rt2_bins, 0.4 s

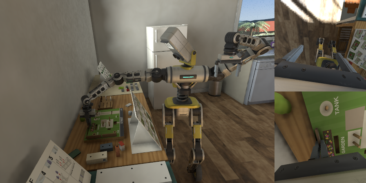R 204 -755 821, 1 -5 -100, -17 98 -5, 5. L 289 181 1223, 0 0 -100, 0 -100 0, 110. Base. Camera 1264 -259 1540, -92 -9 -39, -7 100 -5

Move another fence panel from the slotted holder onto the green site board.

0 128 128 128 128 128 128 218 128 128 128 128 128 128 0 128 128 128
